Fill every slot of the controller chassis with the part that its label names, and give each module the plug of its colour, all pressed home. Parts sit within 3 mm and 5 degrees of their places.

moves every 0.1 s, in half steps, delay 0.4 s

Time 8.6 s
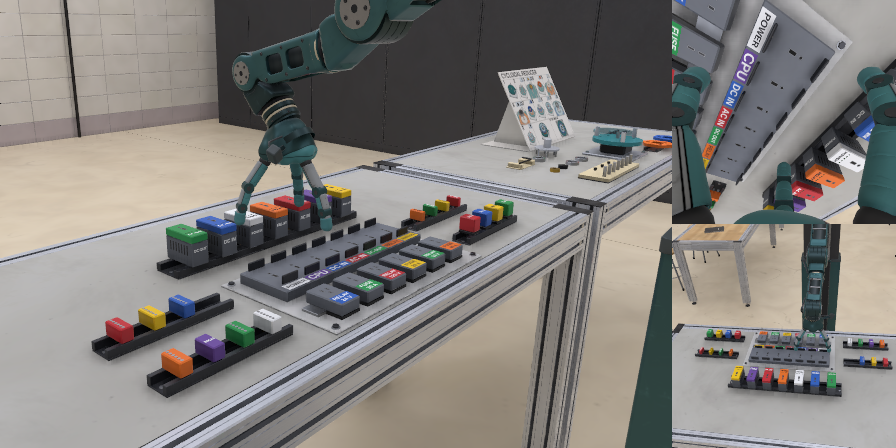C518 R480581512500600500422500563148t500416653i573542653m427542653e512498483

hold
R489500501503504502500t500506500i495497500m505497500
R472500503511508506500t500512500i490494500m510494500
R453498501520514510500t500511500i490494500m510494500
R437498499523520516500t500509500i491495500m509495500
R432498493524524518500t500506500i491495500m509495500
R432496490524526518500t500505500i491495500m509495500
R438498482521528519500t500505500i491495500m509495500
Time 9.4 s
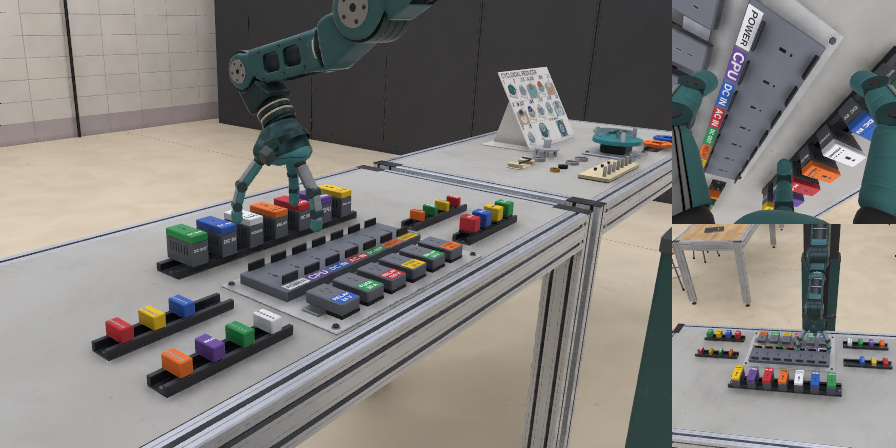C518 R476581513497600505425495566133t500425653i565537653m435537653e512498483

R440498476517528521500t500507500i491495500m509495500
R446500468512530520500t500508500i490494500m510494500
R450500461510532520500t500508500i490494500m510494500
R456502453508534519500t500508500i490494500m510494500
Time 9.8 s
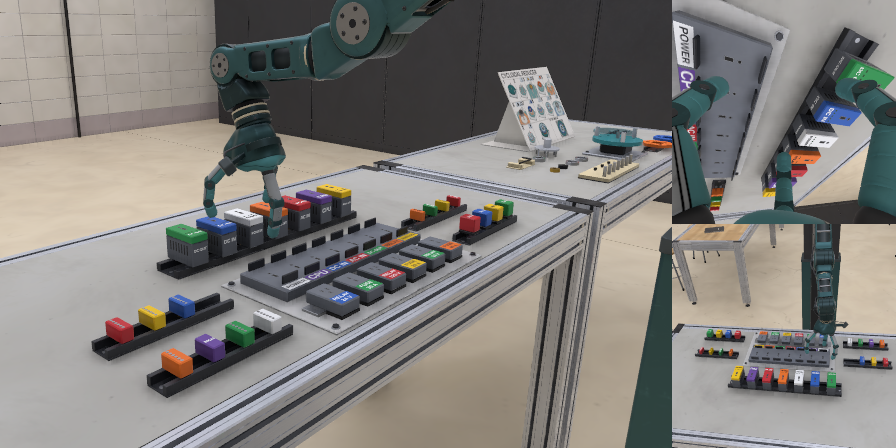C518 R460580511487596525442472576109t500434653i553531653m447531653e511504474

R461504446504534518500t500508500i490494500m510494500
R467506441501534518500t500508500i489494500m511494500
R472506438496534518500t500510500i495497500m505497500
R479506436494534518500t500512500i495497500m505497500
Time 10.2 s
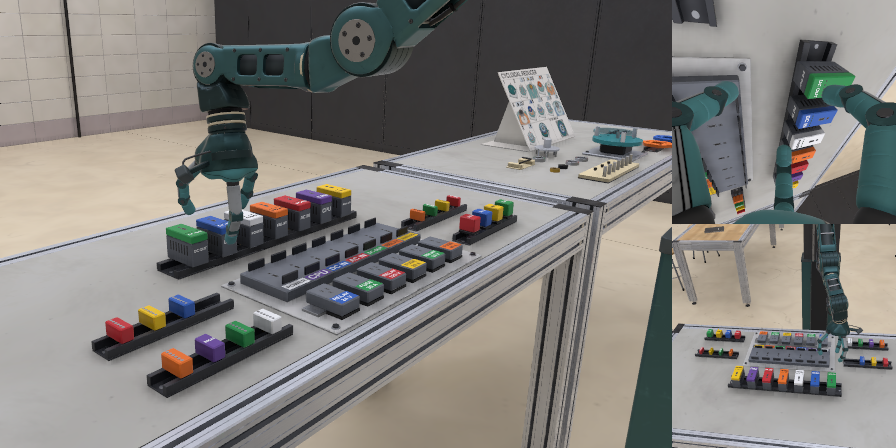C518 R451580505482592535462460583087t500443653i543525653m457525653e511508469

R483506431491534518500t500512500
R490510426488534516500t500505499i491495498m509495498
R492510423485534513500t500517494i476486490m524486490
R496508421483532512500t500505499i496498499m504498499
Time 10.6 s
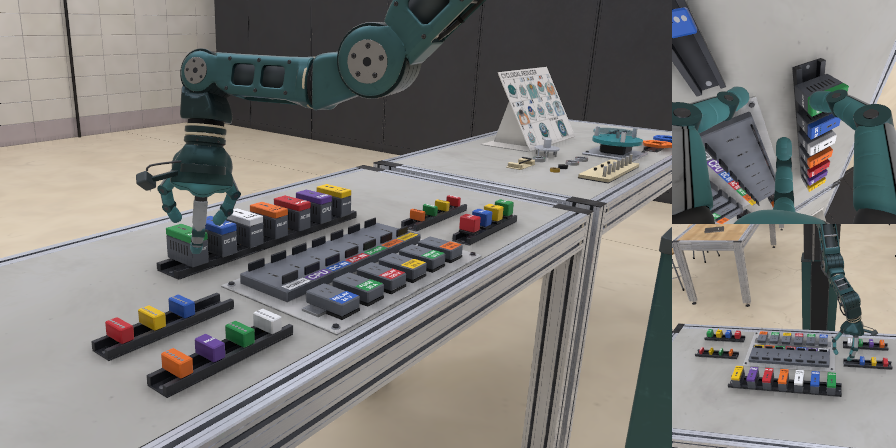C518 R444581493480589540489457590064t500454653i533519653m467519653e513513460

R500506419480532512500t500499501i508505502m492505502
R503504418479530511500t500494503
R505502415475530509500
R505500415474528507500
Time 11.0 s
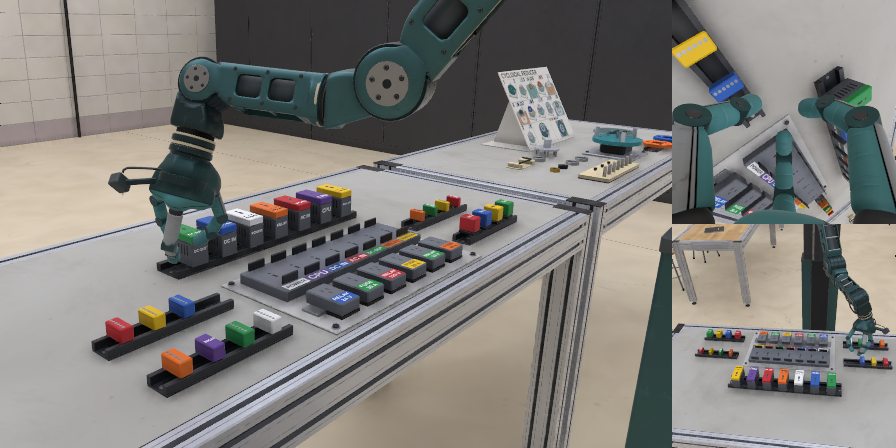C518 R442583477480591537516466593029t500470650i517510648m483510648e518519453

R508498415474528507500
R508494415472526506500
R511490415471524505500
R510488422471522505500
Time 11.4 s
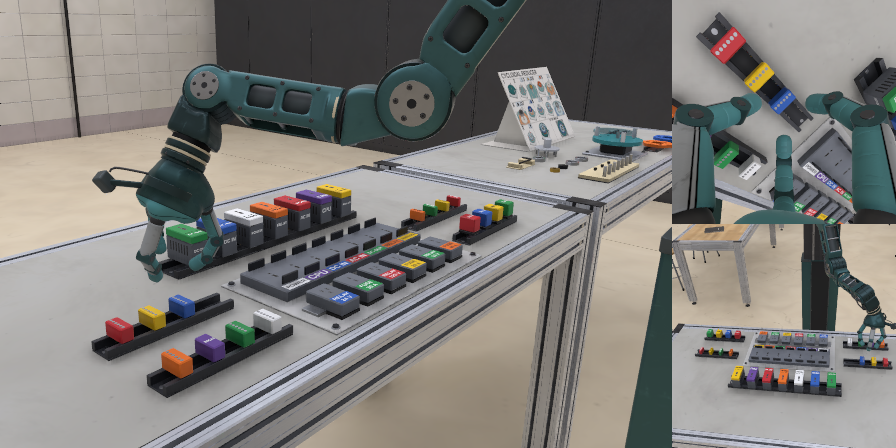C518 R442584459481595526538482591051t500466653i529517652m471517652e524524447

R509488436476518504500
R506490459485510503500
R504496482
hold
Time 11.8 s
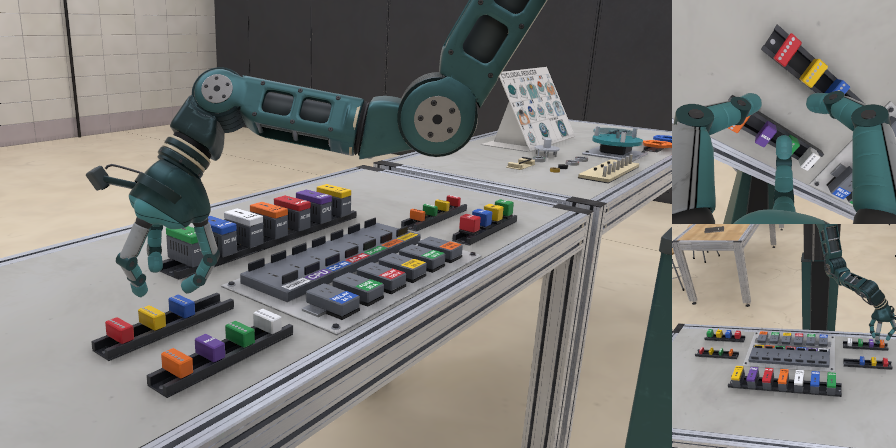C518 R444582439480598509557504582052t500466653i530517652m470517652e532528441

hold
hold
hold
B500500499
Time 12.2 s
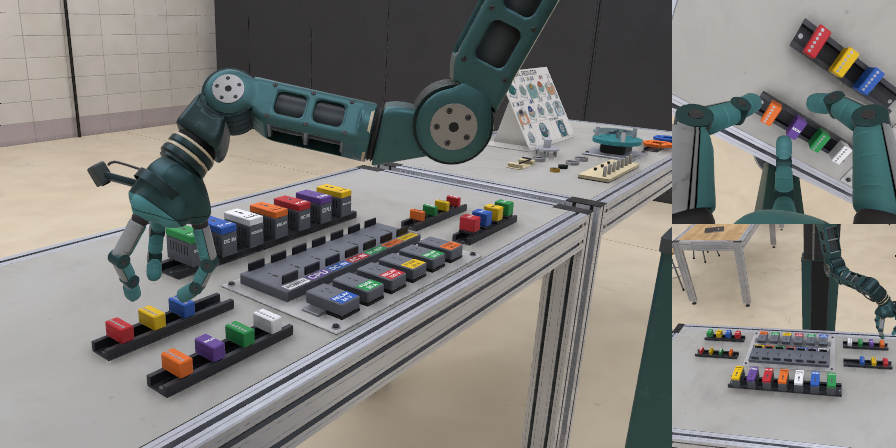C518 R445580433479598503560511579052t500466653i530517652m470517652e534529440

B500500493
B500500481
R499500502 B500500467
R500500503498502499500 B500500455
B500500444
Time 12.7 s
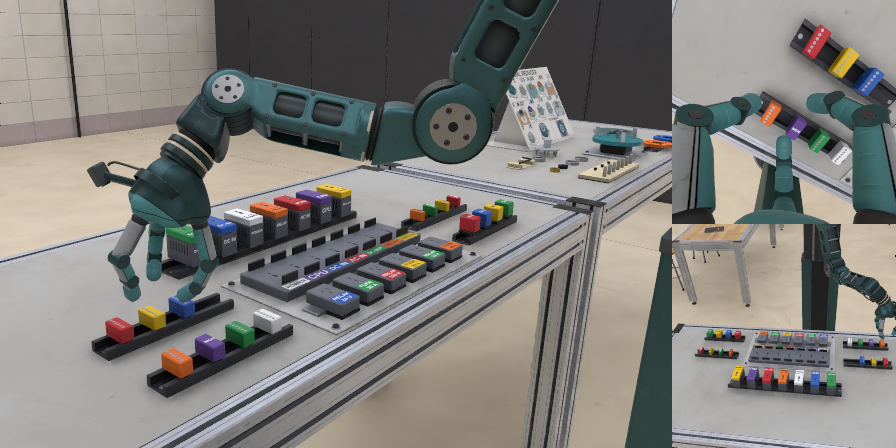C518 R445581434479598503560510579052t500466653i530517652m470517652e534529440

R501500503 B500500435
B500500428
R501498503 B500500424
B500500421
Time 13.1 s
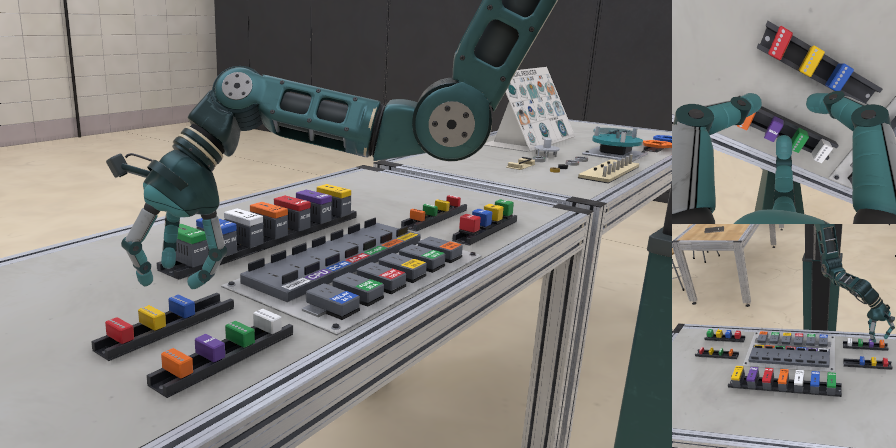C518 R447581451480598505570510571052t500466653i530517652m470517652e536529446

B500500420
B500500421
B500500425
B500500432
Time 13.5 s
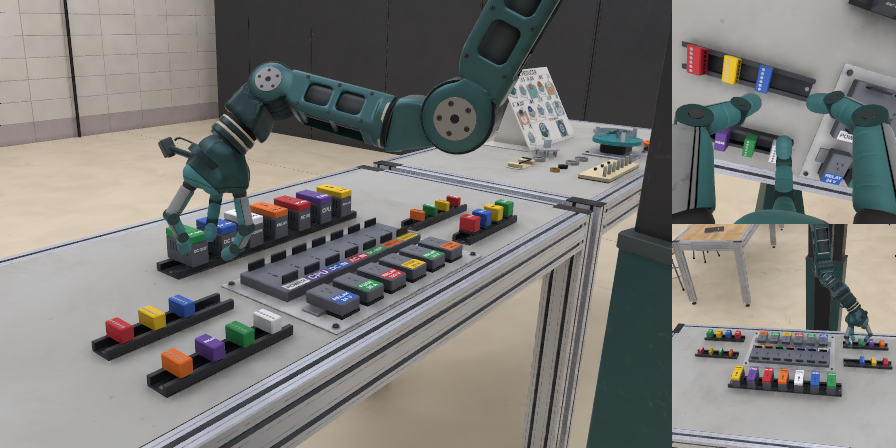C518 R455581476481598509582511556052t500466653i530517652m470517652e540529453

B500500440
B500500450
R498500498 B500500461
B500500474
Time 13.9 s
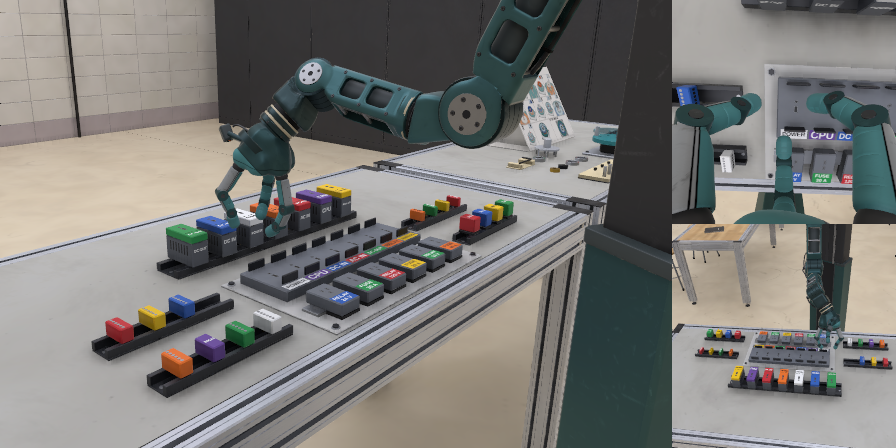C518 R469581503484598513592511537052t500466653i530517652m470517652e547529462

R498500498 B500500487
R498500498 B505500500
B518500510
B534501519
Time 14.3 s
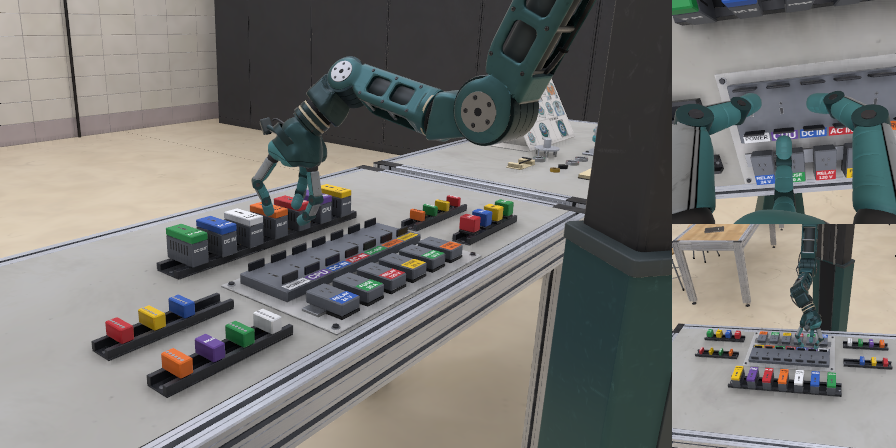C518 R481581517486598515597511524052t500466653i530517652m470517652e553529467

B548501525
R496508512 B556501528
R496506508 B559501529
R498500500500498500500 B557502529
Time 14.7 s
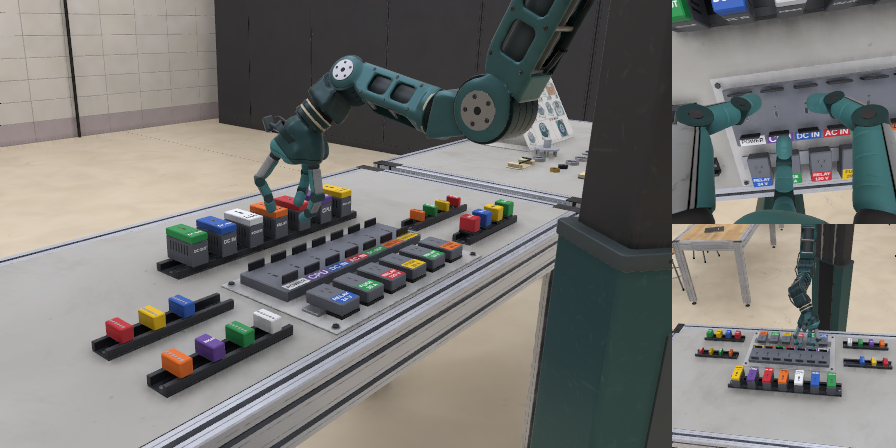C518 R480580520485598515597511524052t500466653i530517652m470517652e553529470

B548501525
B535501517
R502498496 B518500509
hold
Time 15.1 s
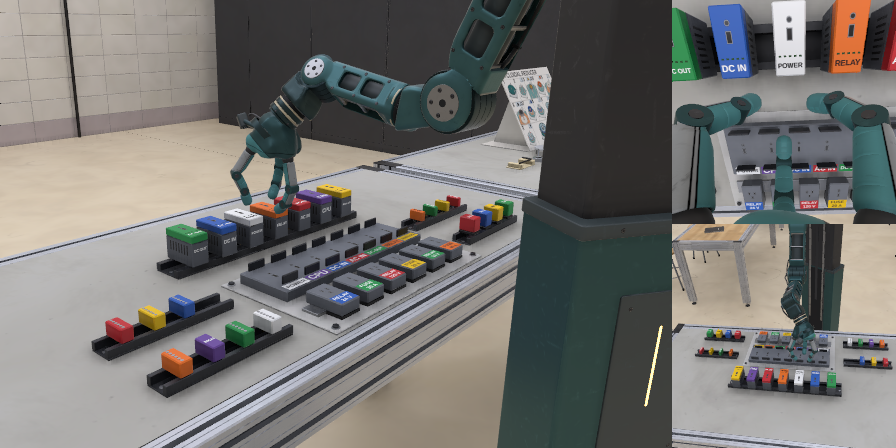C518 R464581537484598513594511533052t500466653i530517652m470517652e542529493

R505496495
hold
hold
hold
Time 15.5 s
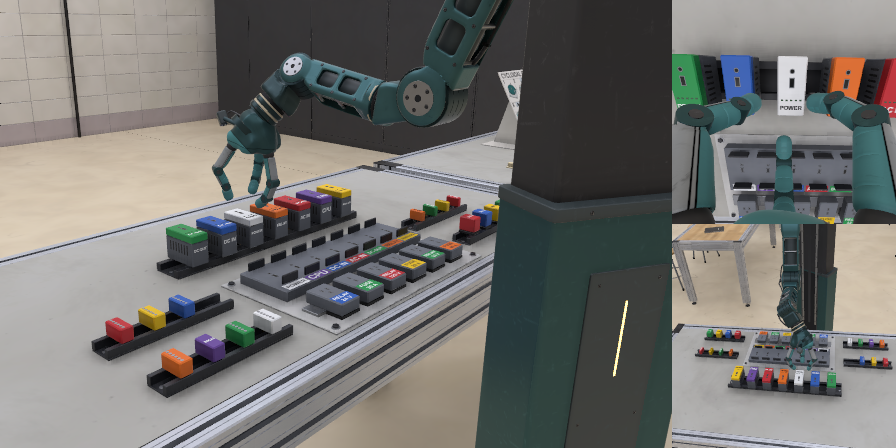C518 R458581543484598512592510537052t500466653i530517652m470517652e537529502

hold
R500508502
R502512498
R503514504500502500500
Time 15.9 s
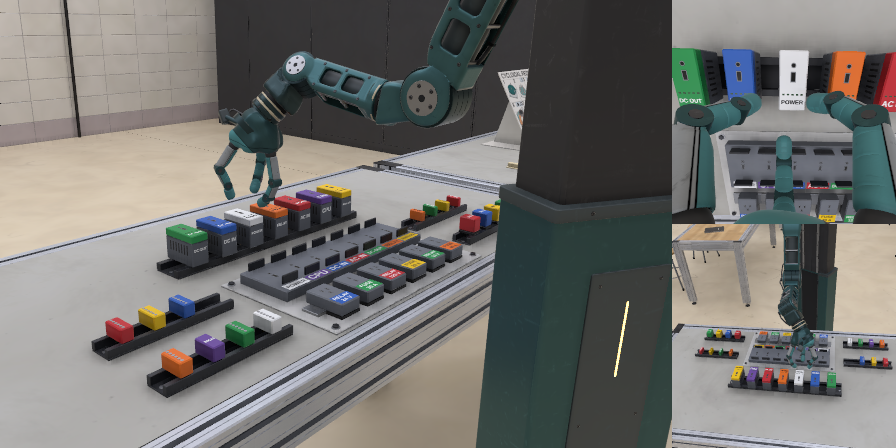C518 R459581541484598513592511537052t500466653i530517652m470517652e538529501

R503516512
R500524516500502500500
R500530514
R501522508
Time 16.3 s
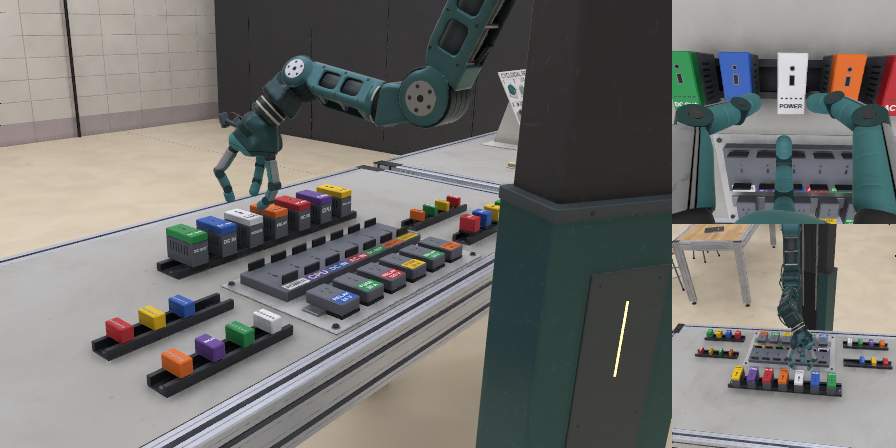C518 R459582542484598513593511536052t500466653i530517652m470517652e538529501

hold
hold
hold
R502514498
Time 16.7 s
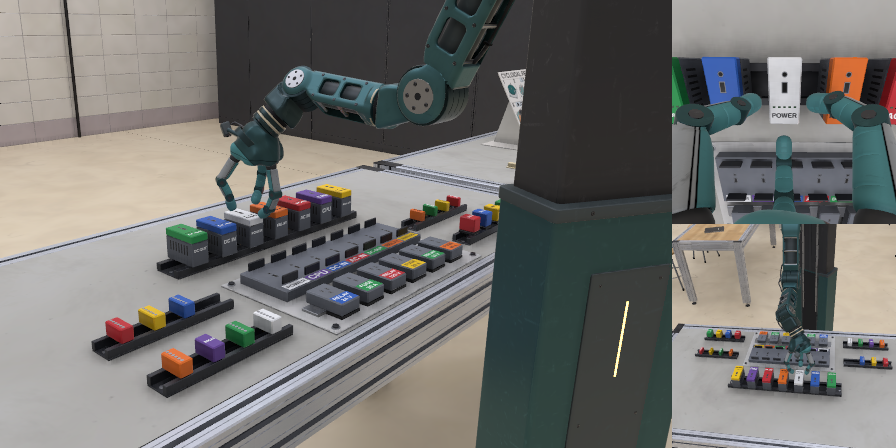C518 R459587545484598513593510535052t500466653i530517652m470517652e537529503

R502528496500502500500t500503500i498499500m502499500
R502532496t500509500i493496500m507496500
R502524498t500512500i490494500m510494500
R500516500t500504499i496497499m504497499
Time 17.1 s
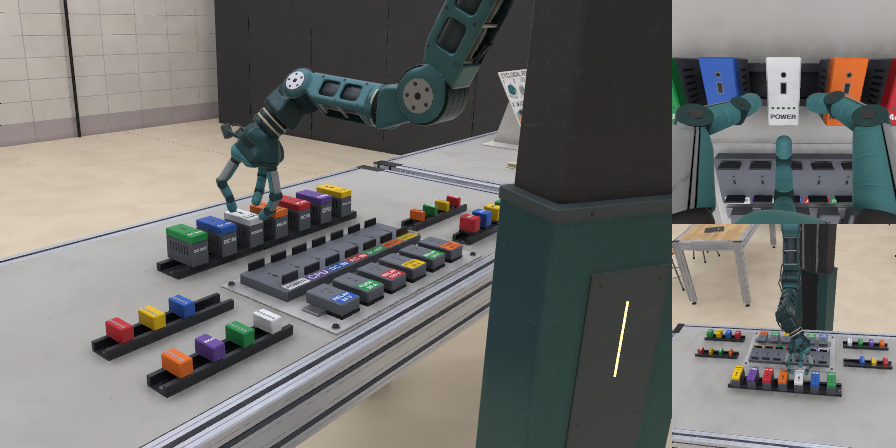C518 R459588544484598513593511535052t500466653i530517652m470517652e537529503

Rt500515492i481489490m518489490
Rt500530483i464479475m533481476
Rt500538476i456475463m538478467
R500502500m535480470
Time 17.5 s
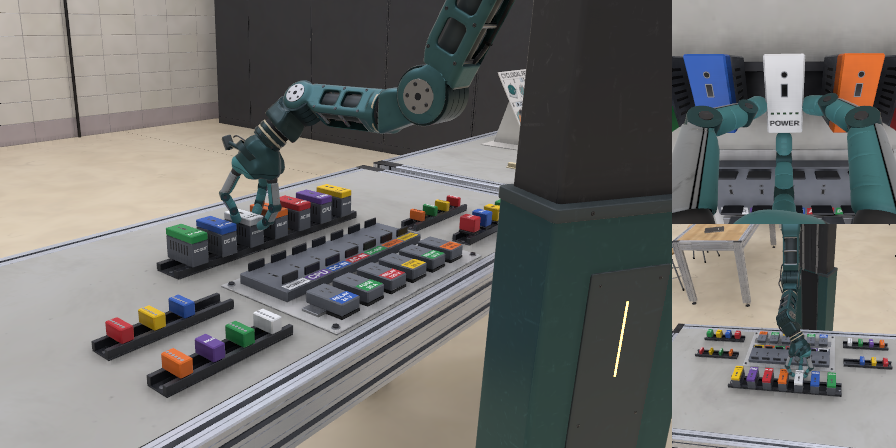C518 R460593544484598513593511535038t500473653i525514653m477513652e537529503

Rt500536477
Rm534480471
hold
R500498500
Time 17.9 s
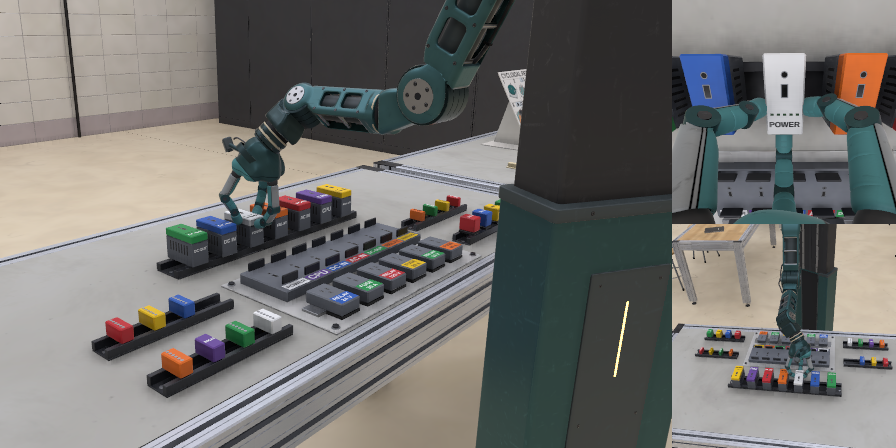C518 R460594544484598513593511534031t500475651i523514651m484510648e537529503

R502478500
R502452496
R509426479
R518416454
R529428427
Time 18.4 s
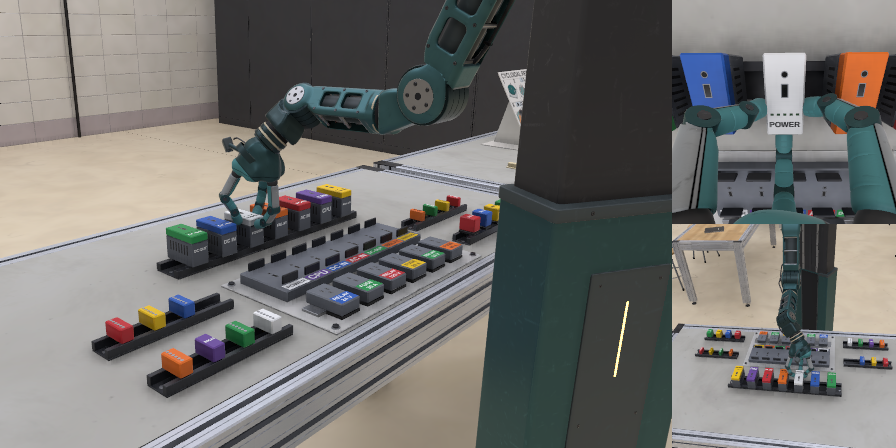C518 R460594544484598513593510535031t500475651i523514651m484510648e537529502

R537450408i457474464m534481472
R542474398i458474464
R545490395502498500500i458474464
R545506395i458474464
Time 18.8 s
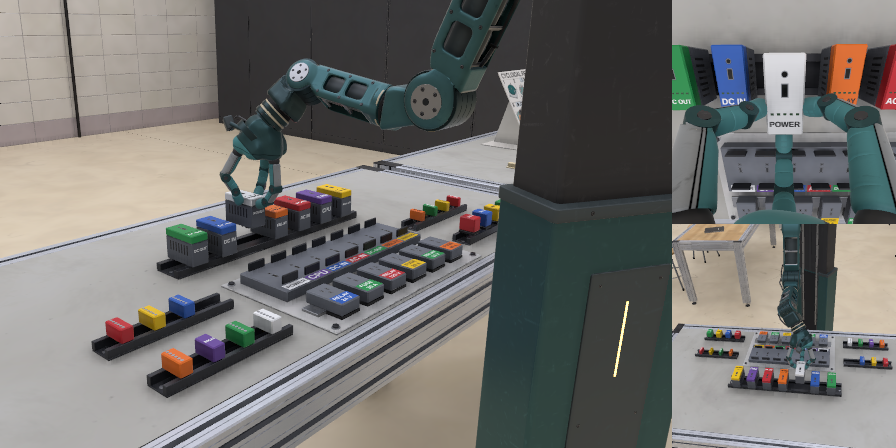C518 R462579538484598513593511534031t500475651i523514651m484509648e543532496

R543518396i458474464
R537536408i458474463
R531552427i458473463
R517558456i458473463
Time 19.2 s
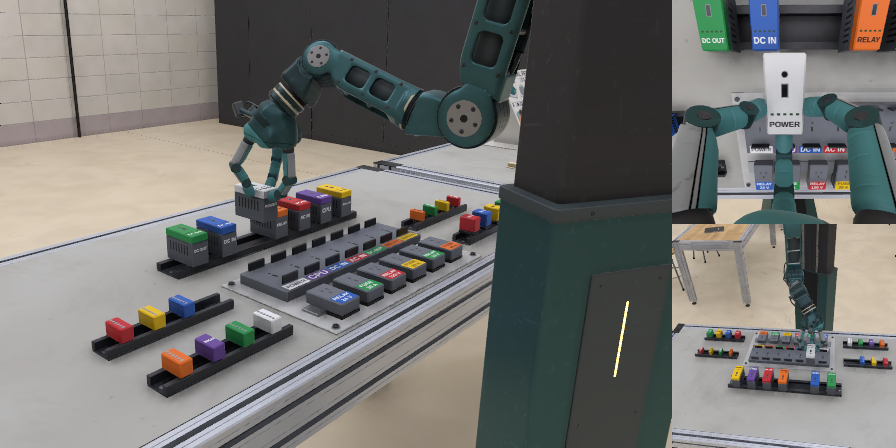C518 R471574516484598514593510535031t500475651i523514651m484510648e557536485

R506550481i458473463
R500530496i458473463
Ri458473463
R502500500i458473463m534481472
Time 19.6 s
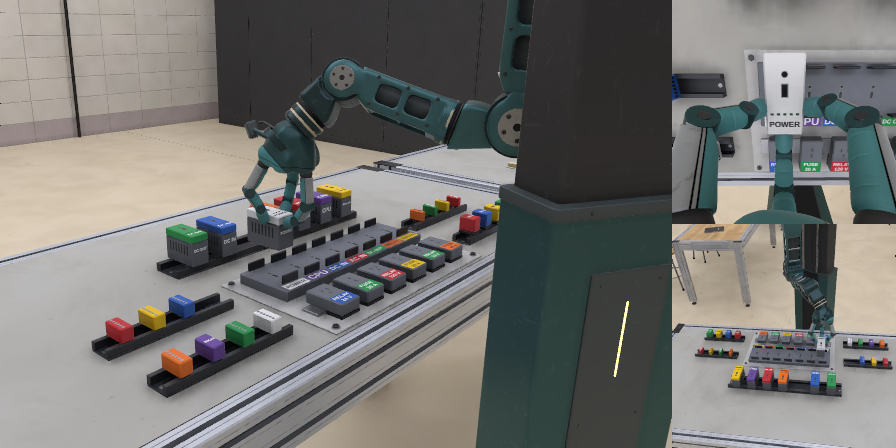C518 R479583499484598515593510535031t500475651i523514651m484510648e568536481

Ri458473463m534481472
Ri458473463m534481472
Ri458473463
R498498498498502500500i458473463
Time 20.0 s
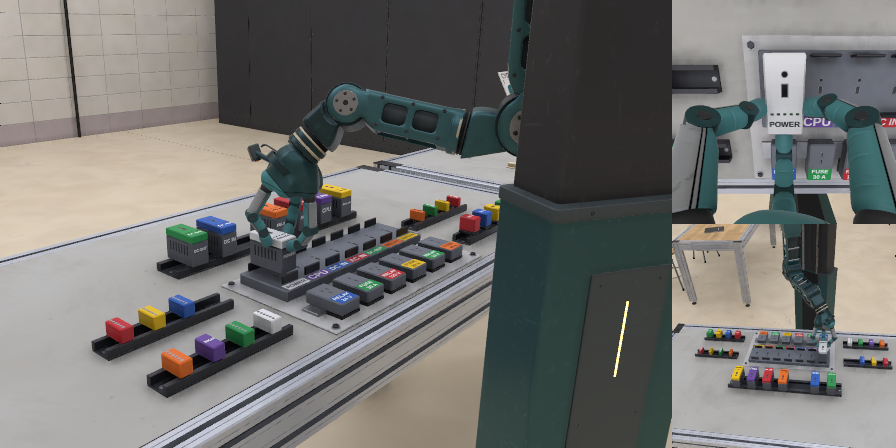C518 R479588498484598514593510535031t500475651i523514651m484510648e569536481

R498494496496502500500i458472463m534481473
R498494496496502498500i458472463m533481473
Ri458472462
R500506500i458472462
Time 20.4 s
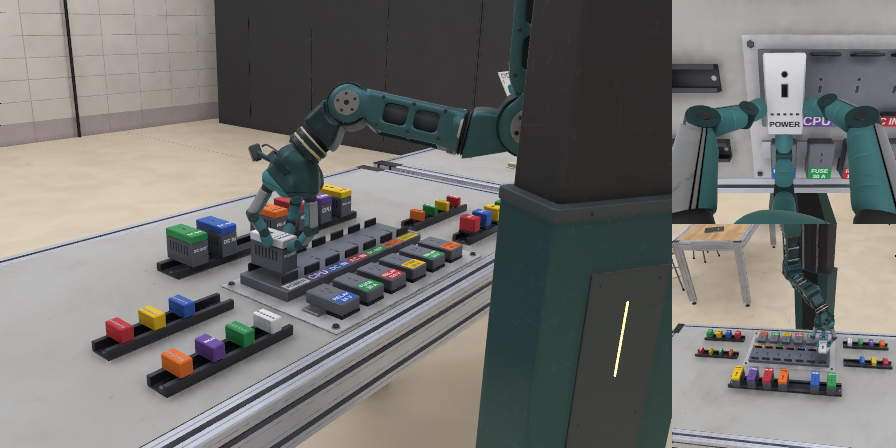C518 R479588498484598514593510535031t500475651i523514651m484510648e569536481

R500516500t501536477i458472462
R500522502t501536477i458472462
R500524502t501536477i458472462m533482474
R498522502498500498500t501536477i458472462m529484478
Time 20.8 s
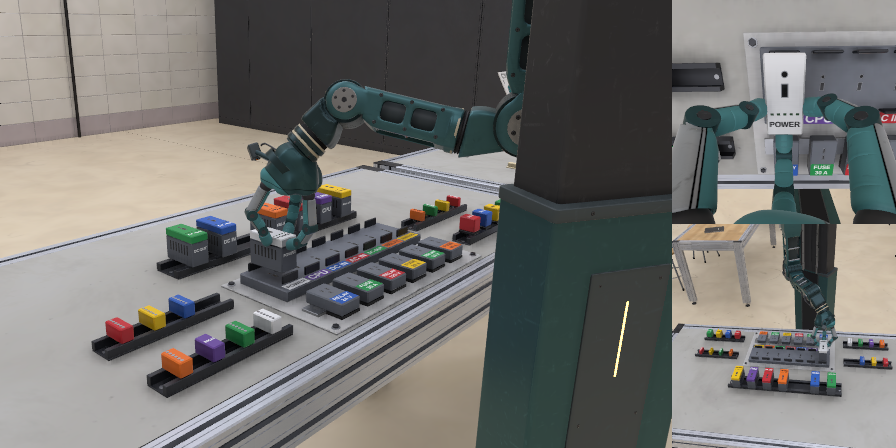C518 R479587497485598512594510534031t500475651i523514651m484510648e568536481

R498516502i457475464m530483474
hold
hold
R500518502502500500500
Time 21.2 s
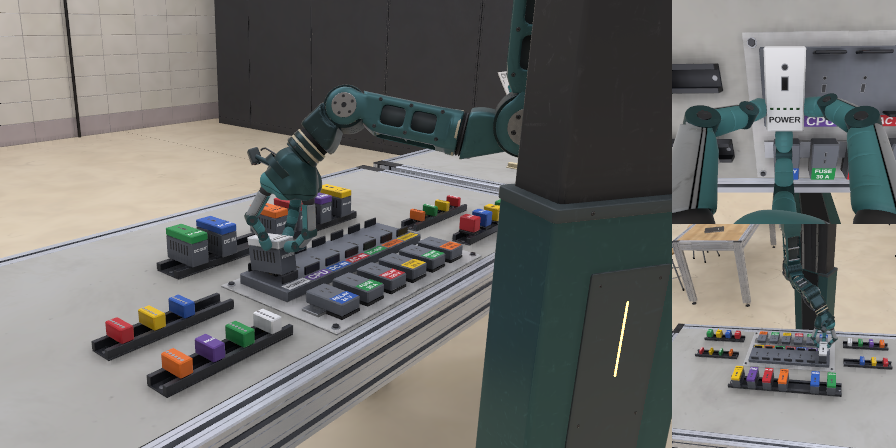C518 R479590497485598512594510534028t500475651i523514651m488507646e568536481

R502526500502500502500
R500530500
R498530502
R498524504
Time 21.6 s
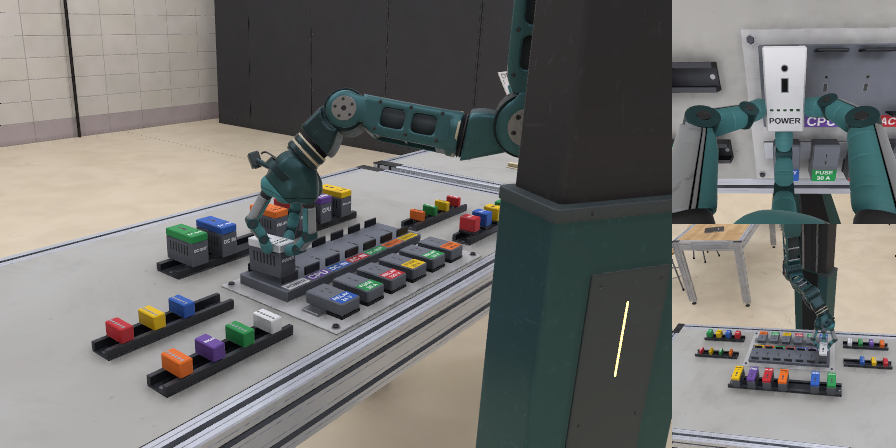C518 R479591497485598512593510534027t500475650i523514650m488507646e568536481

R496524503
hold
hold
R498516504t500519491i475486487m517490489
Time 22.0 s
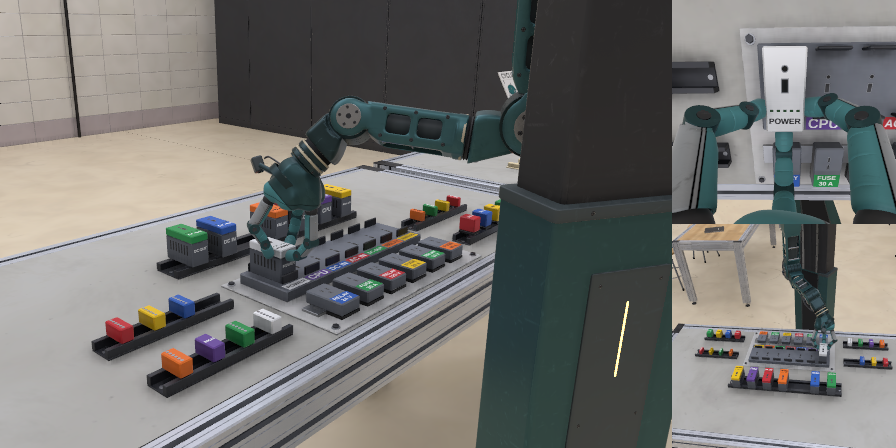C518 R479593496483598513593512534027t500475650i523514650m488507646e569536481

R498508502t500499500i499500500m501500500
R498504502i500500501m499500500
R498502500t500499500i501500500m499501500
R498498500
R500496500
R500496500
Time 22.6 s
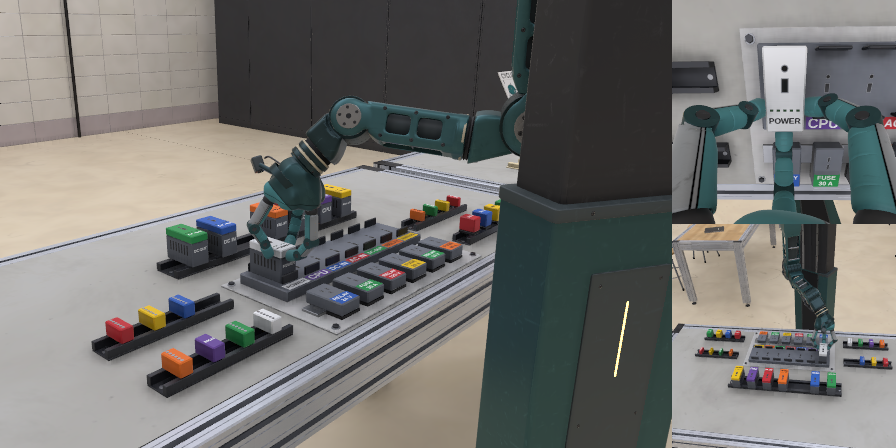C518 R479593496483598513593512534029t500474650i524514651m488507647e569536480

R500494500i498499500
R500492500i498499499
R502486500t500499500i499500499m498501500
R503470504t500492501i504503500m487507503
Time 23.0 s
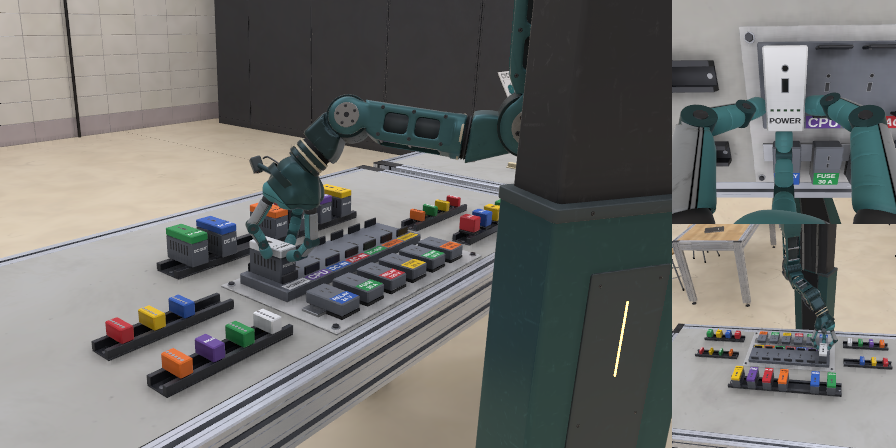C518 R479593496484598512593511534033t500472651i526515651m486508647e569536481

R504458515t500489501i507504500m484509504
R506466547t500492501i506503501m487508504
R511478580t500498501m492504503
R514490604
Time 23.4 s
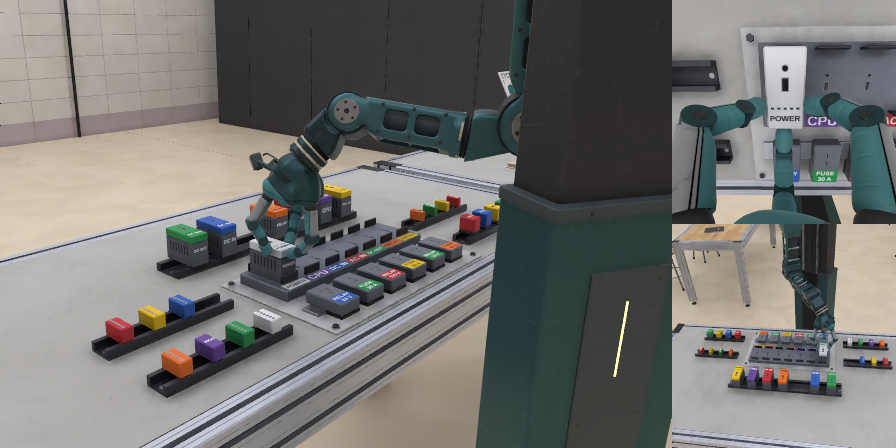C518 R480591496484598512593511534034t500472651i526515651m486508647e569536480

R516498615i499499501m500500501
R516502617t500503499i497498499m504498499
R516500615502500500500t500513496i484491495m517490494
R516500615t500501500i499500500m501500500
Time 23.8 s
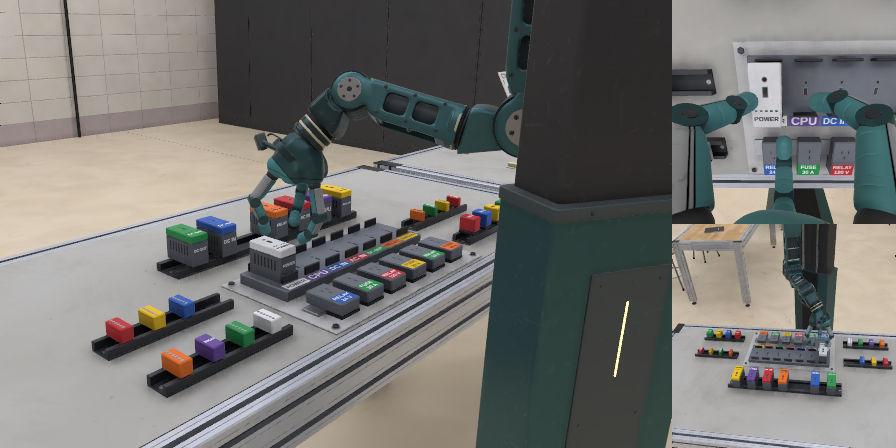C518 R481584505484598512593511534056t500462652i532519652m470517651e568536480

R516500617t500508498i490494497m509495497
R516500617502500498500t500495502i506504503m492505503
R516500617
R516500615
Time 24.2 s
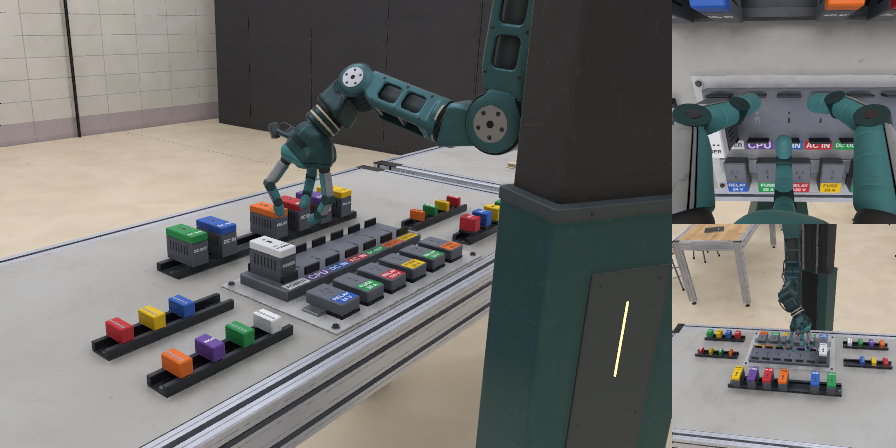C518 R485584532484598512593511534038t500471650i524514650m478513649e558535488

R516502615
R517506613
R515510607
R510514582
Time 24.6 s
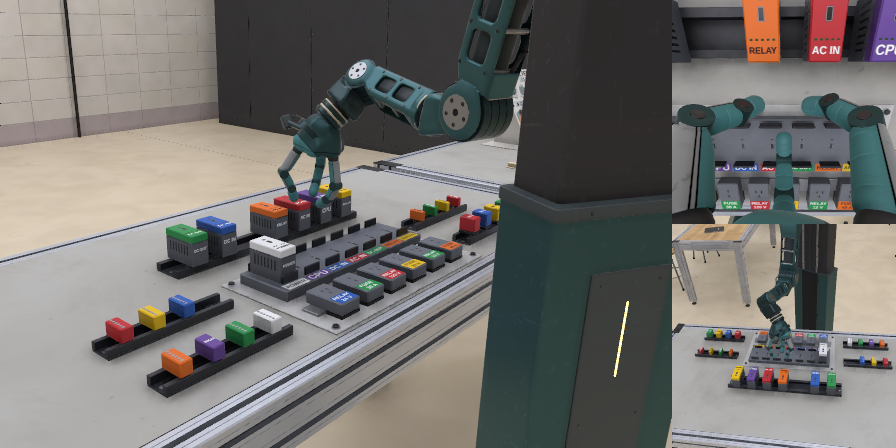C518 R488584553484598513593511534046t500468652i527516652m474515652e552533499

R508518551
R505514523
R501506506
hold
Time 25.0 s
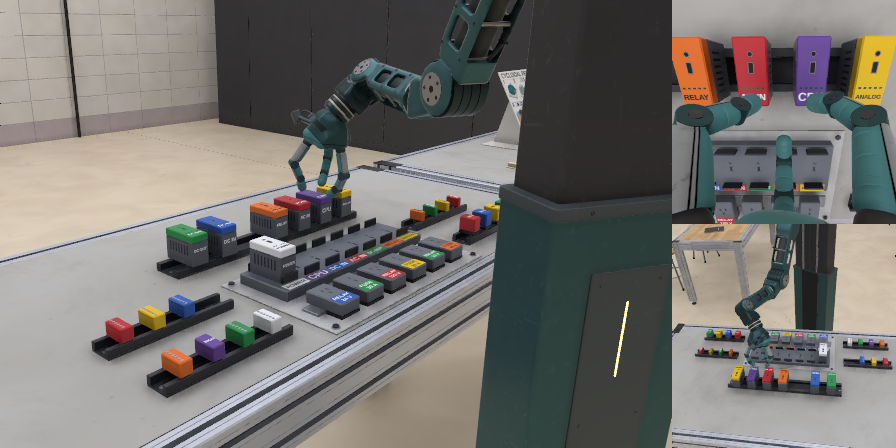C518 R491585577484598513593511534051t500466652i530517653m471517652e547526517

hold
R500514496502500500500
R501528494502498500500t500502500i497498500m502499500
R503534494t500508500i492496500m507496500
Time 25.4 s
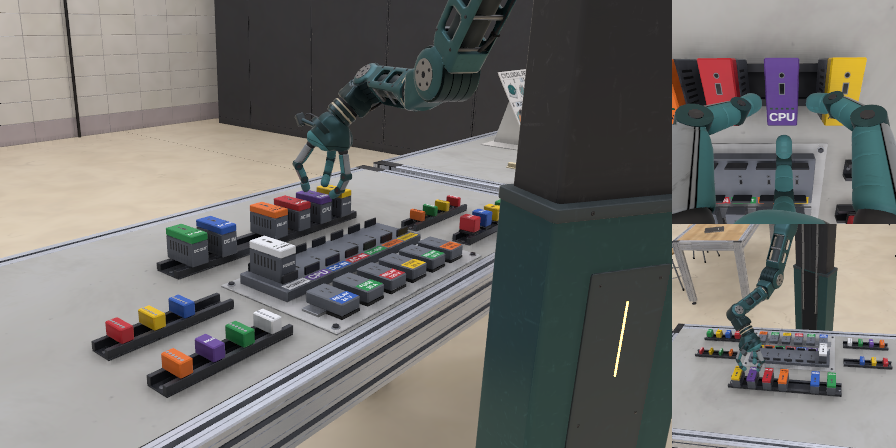C518 R492588584484598513593510534051t500466652i530517653m471517652e545523523

R500526498t500511500i490494500m510494500
R500516500t500504499i494496498m506496498
R500508500t500515493i478487488m520489489
Rt500530483i462478472m533481474
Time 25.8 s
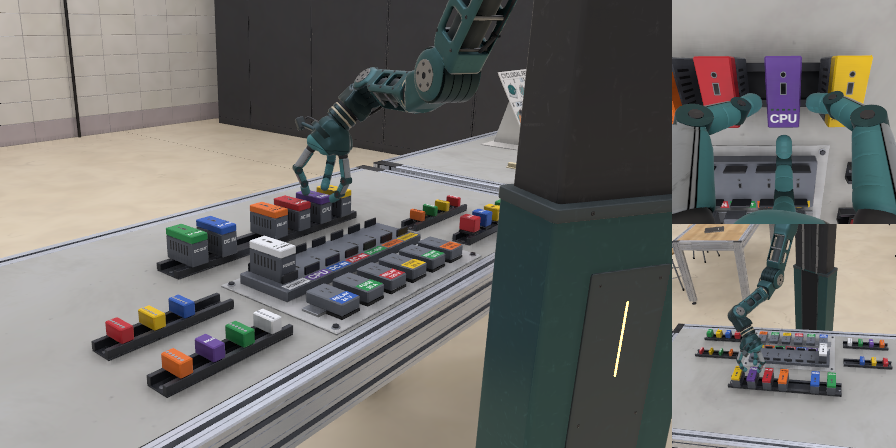C518 R492591583484598514593510535050t500466652i529517653m471517652e545523523

Rt500538476i456474461m538478466
Rm536479469
Rm535480471
Rt500536478i457475463
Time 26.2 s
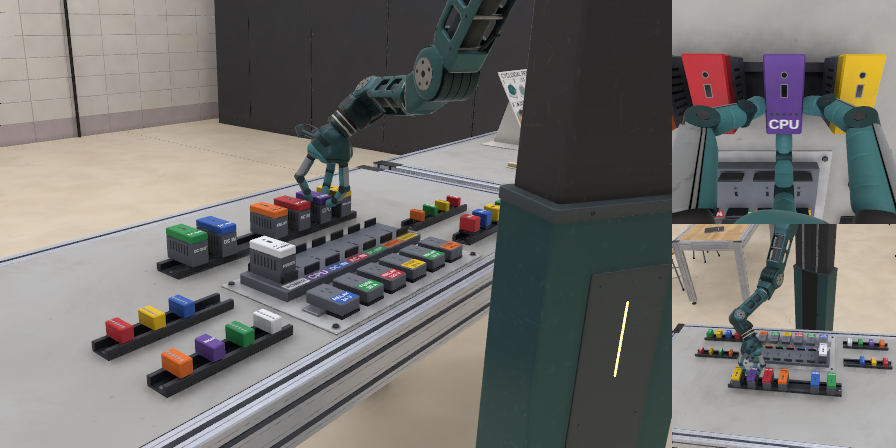C518 R492594583484598514593510535034t500472652i524514652m481511650e545522523

hold
R500498500
R500480500
R498456498
R497428490
R497410473
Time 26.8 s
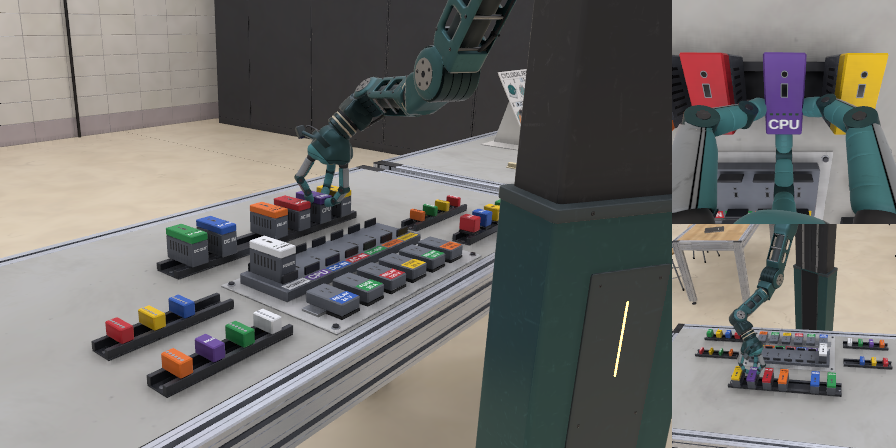C518 R492594583484598514593510535031t500474651i523513651m484509648e545523523

R498414447t500536477i457474462
R497432425
R495460407i457474462
R492482396i457474462
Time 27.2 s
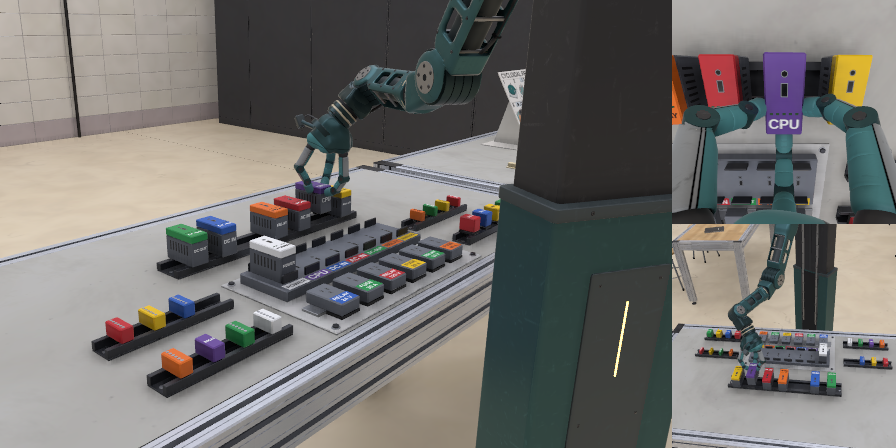C518 R492584582484598514593510535031t500474651i523513651m484509648e546525519

R491496392500500502500i457474462m534480472
R491500390i457473462
R493500392i457473462
R493500392i457473462
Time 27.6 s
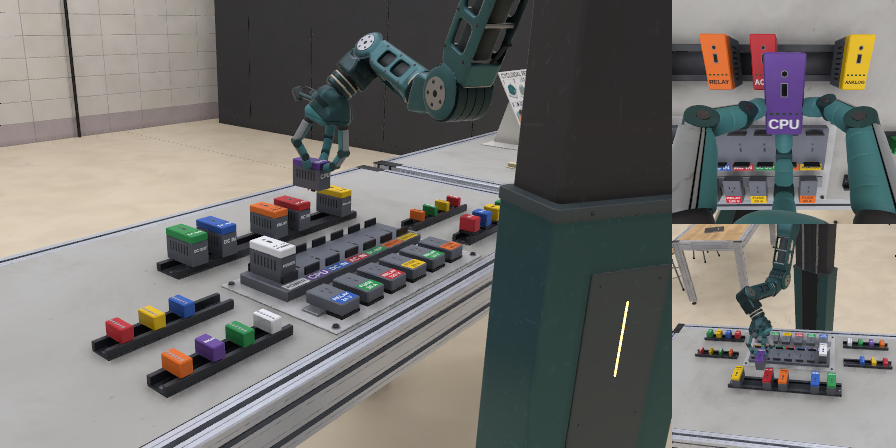C518 R492572568484598514593510535031t500474651i523513651m484509648e549530510

R493504392i457473462
R493508392498502502500i457473462
R494516395i457473462
R494526399i458473462
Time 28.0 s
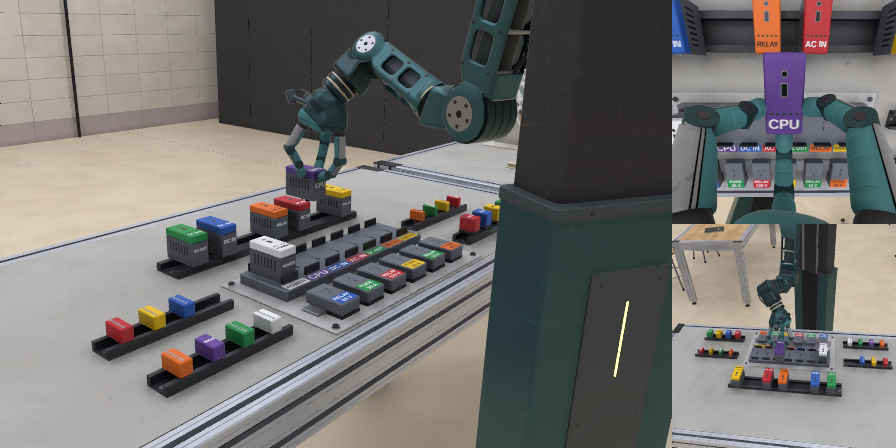C518 R490571545484598514593510535031t500474651i523513651m484509648e555535493

R495544411i458473462
R494558429i458473462m534481473
R499560458i458473462
R500548482i458472462
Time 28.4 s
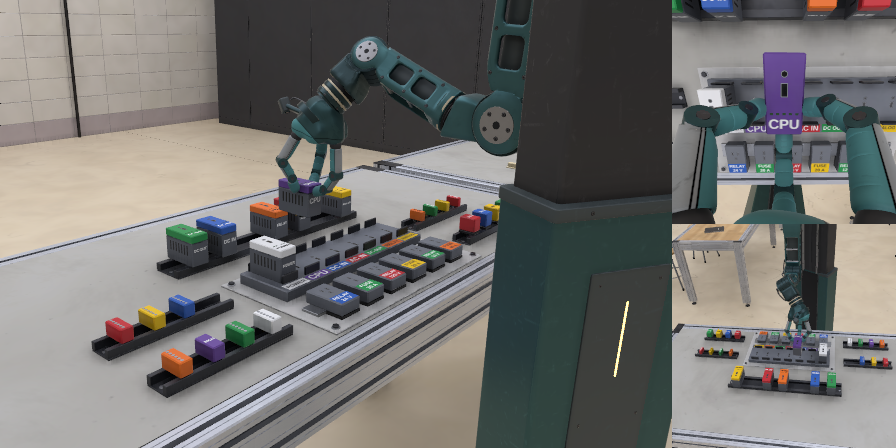C518 R488573523483598514593511534031t500474651i523513651m484509648e564536482

R500526498i458472462
R500510500i458472462
Ri458472462
Ri458472461
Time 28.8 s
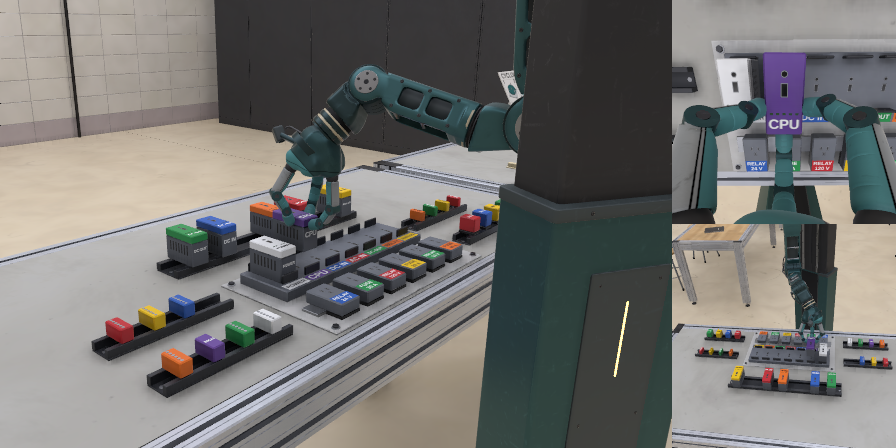C518 R487584508483598514593511534031t500474651i523513651m484509649e573535478

Ri458472461
R500498500i458472462
R500498500500498500500i458472461m533481474
R500498500500496496500i458472461
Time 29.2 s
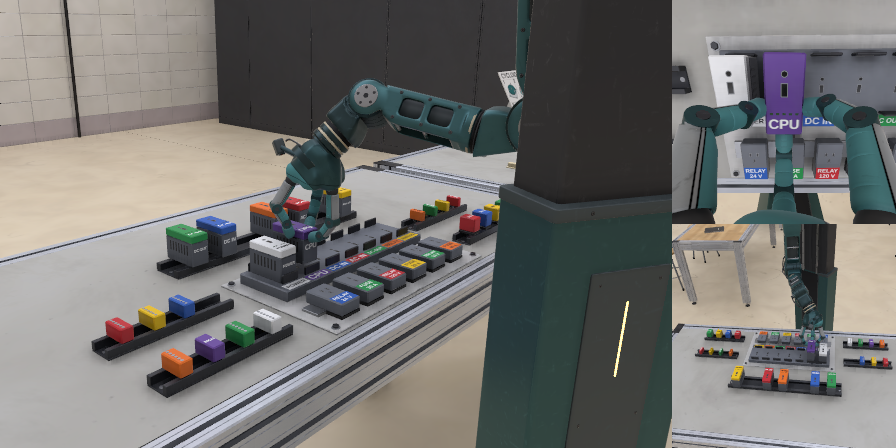C518 R487588508483598514593511534031t500474651i523513651m484509649e573535477

R500506500i458472461
R500516500i458472461
R500522500i458472461
R500518500498500498500i458472461
R500512502i458472461
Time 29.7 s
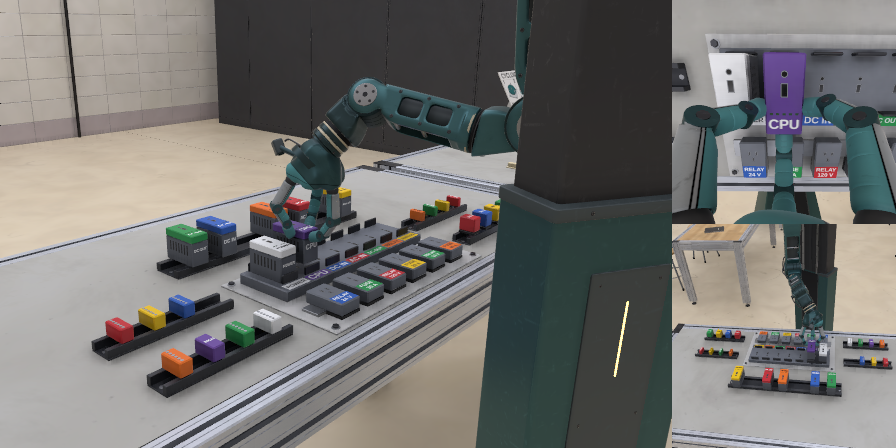C518 R487588508484598513593510536031t500474651i523513651m484509649e573535478

Rt501536477i458472461m533481475
R500510502i458472461
Ri458472461
Rt501536476i458471461
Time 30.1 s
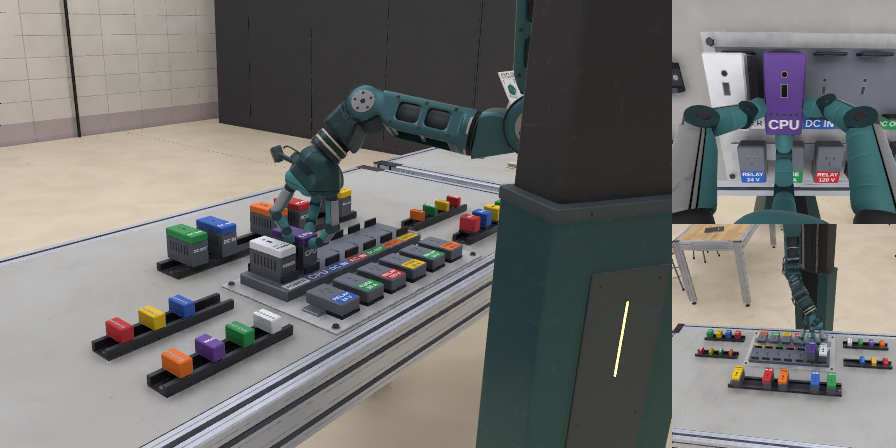C518 R487591508485598513593510536031t500474651i523513651m484509649e572535478

R500514502498500498500i458471461
R498520502495500495500i458471461
R498526504495500493500t501536478i458472462m532482476
R496530503t500535479i457475464m536479469
R496532503
hold
